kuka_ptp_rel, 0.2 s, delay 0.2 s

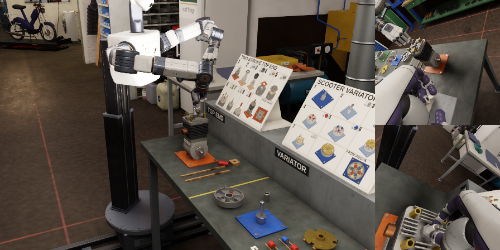R joints 102 50 -110 82 135 -86 -100, 511 -256 247, 0 -1 -100, -58 81 -1, 0, tips 12 38 124, 16 57 125, 7 44 68, -10 40 61, -21 40 55. L joints 120 63 -113 125 124 -55 -34, 397 153 321, -1 0 -100, -7 100 0, 15, tips 17 -26 106, 17 -68 107, 7 -43 74, -10 -40 66, -22 -40 59. Torso joints 801. Base. Camera 1151 -1701 787, -40 84 -36, 91 43 -1

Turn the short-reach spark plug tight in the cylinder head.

R: PTP_REL {A1 5.60, A2 4.31, A3 -5.48, A4 8.31, A5 -8.68, A6 12.64, A7 23.80}
R: GRIP(0.1)
R: SET_thumb({thumb_x 1.1, thumb_y 0.6, thumb_z -0.1})
R: SET_middle({middle_x 0.0, middle_y 0.1, middle_z -1.7})
R: SET_ring({ring_x 0.1, ring_y 0.9, ring_z -1.6})
R: SET_little({little_x -0.3, little_y 0.8, little_z -1.1})
L: PTP_REL {A1 0.15, A2 0.08, A3 0.20, A4 -0.34, A5 0.46, A6 -0.43, A7 -0.29}
L: GRIP(14.6)
SET_torso({t1 -2.9})
